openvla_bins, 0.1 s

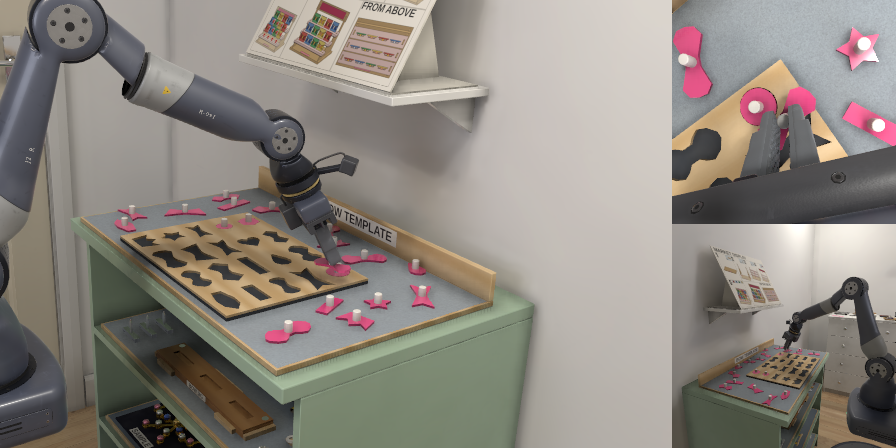R -7 49 1351, 36 82 44, 30 34 -89, 11. Base. Camera 568, 5 -94 -34

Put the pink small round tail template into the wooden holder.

114 130 122 127 139 132 17 128 128 128
